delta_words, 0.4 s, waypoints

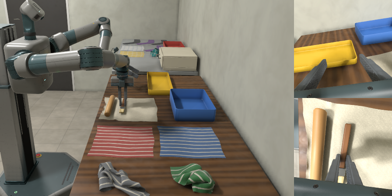R -127 651 1518, 1 100 0, 100 -1 -1, 17. L -56 545 1787, 88 47 0, 0 0 -100, 100. Base. Camera 676, 1 37 93, 100 -2 0

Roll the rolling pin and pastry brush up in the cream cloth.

R left 26 down 6 near 2 tipaway 0 close 4 L left 1 close 1 B501500500
